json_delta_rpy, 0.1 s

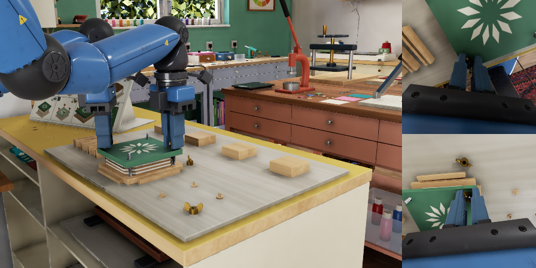R 561 -56 924, 0 0 -100, 10 -99 0, 14. L 454 53 923, 0 0 -100, -59 -81 0, 14. Base. Camera 78 -758 1163, 60 76 -25, 78 -63 -2

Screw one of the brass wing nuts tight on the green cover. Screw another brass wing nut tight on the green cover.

{"right": {"grip": 0.11}, "left": {"grip": 0.11}}
